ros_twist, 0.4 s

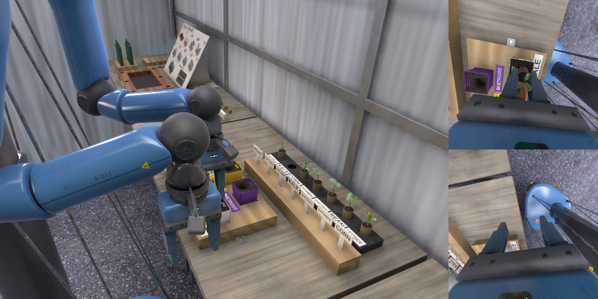R 259 -222 1002, 0 0 -100, -98 -17 0, 67. L 337 -29 962, 3 -17 -99, -99 -17 0, 24. Base. Camera 218 -656 1457, 20 84 -50, 97 -23 -1

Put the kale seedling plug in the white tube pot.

right_twist: {linear: {x: 0.000, y: 0.000, z: 0.000}, angular: {x: 0.00, y: 0.00, z: 0.00}}
right_gripper: {position: 0.067}
left_twist: {linear: {x: 0.000, y: -0.001, z: -0.048}, angular: {x: 0.00, y: 0.00, z: 0.00}}
left_gripper: {position: 0.023}
cmd_vel: {linear: {x: 0.000, y: 0.000}, angular: {z: 0.000}}
